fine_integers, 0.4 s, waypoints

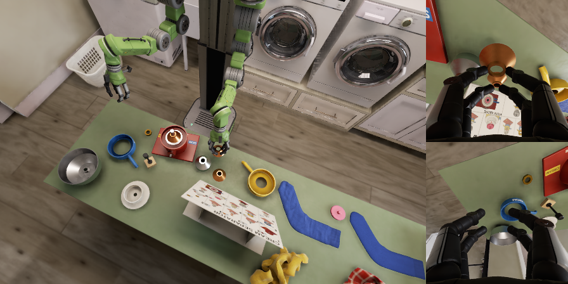R 577 -260 244, 32 -7 -95, 22 98 0, 40, tips 18 -28 147, 18 28 147, -18 27 146, -18 -28 146. L 573 300 93, 31 16 -94, -45 89 0, 28, tips 18 21 146, 18 -23 147, -18 -12 144, -18 11 144. Base. Camera 981 417 1080, -40 -15 -90, -41 91 3
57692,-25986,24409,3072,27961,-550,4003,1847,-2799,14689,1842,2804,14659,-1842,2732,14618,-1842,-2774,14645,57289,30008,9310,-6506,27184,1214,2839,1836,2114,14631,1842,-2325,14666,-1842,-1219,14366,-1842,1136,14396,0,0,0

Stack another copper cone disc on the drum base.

57692,-26049,24391,3076,27962,-524,4081,1848,-2842,14678,1842,2903,14646,-1842,2752,14617,-1842,-2773,14717,58566,22316,16096,-3793,27681,680,1316,1836,1208,14374,1842,-907,14226,-1842,-787,14178,-1842,774,14269,0,-4,-1
